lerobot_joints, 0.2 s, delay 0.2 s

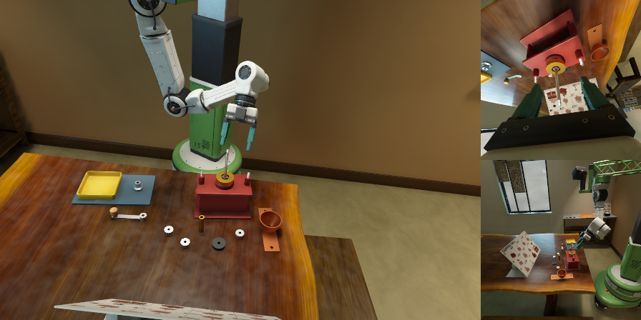R joints -138 9 33 116 -44 -114 66, 386 391 225, 54 17 -82, -29 96 1, 75. Torso joints 545. Base. Camera 1128 752 800, -72 -33 -61, -49 87 11
{"j1.pos": -137.5, "j2.pos": 9.2, "j3.pos": 32.6, "j4.pos": 115.9, "j5.pos": -44.2, "j6.pos": -114.1, "j7.pos": 66.2, "grip.pos": 79, "t1.pos": 545.4, "forward.pos": 0.0, "left.pos": 0.0, "turn_left.pos": 0.0}

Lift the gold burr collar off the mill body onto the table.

{"j1.pos": -137.9, "j2.pos": -10.2, "j3.pos": 22.3, "j4.pos": 125.9, "j5.pos": -40.3, "j6.pos": -104.3, "j7.pos": 66.5, "grip.pos": 79, "t1.pos": 545.4, "forward.pos": 0.0, "left.pos": 0.0, "turn_left.pos": 0.0}
